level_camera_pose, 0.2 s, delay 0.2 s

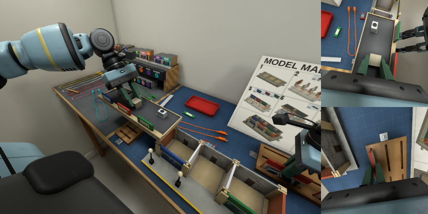R 352 350 155, 0 100 0, 64 -1 77, 9. L -92 262 357, 45 82 -36, -63 0 -77, 30. Base. Camera 387, 0 63 78, 100 0 0
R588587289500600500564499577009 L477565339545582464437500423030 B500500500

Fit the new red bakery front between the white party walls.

R588588289500600501564499577026 L477565339545582464437500423000
